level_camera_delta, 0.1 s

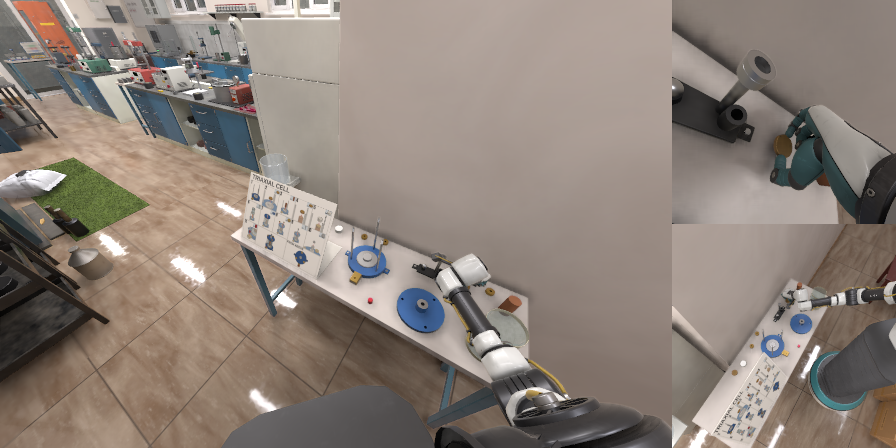R 462 714 436, 13 98 -13, 69 0 72, 19, tips 17 24 106, 17 69 107, 6 45 62, -10 42 56, -22 42 51. Base. Head -13 42. Camera 724, 0 68 73, 100 0 0

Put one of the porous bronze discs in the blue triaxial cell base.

R500485501500500500485t500507497i501492497m500500500r500500501l501499501 B500500500
